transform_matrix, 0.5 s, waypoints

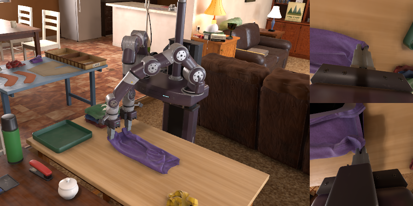R 298 -87 857, 0 0 -100, -6 -100 0, 4. L 433 -96 856, 1 -6 -100, -7 -100 6, 4. Base. Camera 1469 932 1711, -75 -53 -40, -60 80 5
right matrix: 0.998 -0.058 -0.002 0.298 -0.058 -0.998 -0.003 -0.087 -0.002 0.004 -1.000 0.857; gripper: 0.004
left matrix: 0.997 -0.071 0.011 0.433 -0.070 -0.996 -0.061 -0.096 0.015 0.060 -0.998 0.856; gripper: 0.004
base: 0.000 0.000 0.000

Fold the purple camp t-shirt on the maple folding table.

right matrix: 0.998 -0.057 -0.002 0.300 -0.057 -0.998 -0.003 -0.066 -0.002 0.004 -1.000 0.899; gripper: 0.005
left matrix: 0.997 -0.071 0.010 0.434 -0.069 -0.992 -0.103 -0.075 0.018 0.102 -0.995 0.899; gripper: 0.000
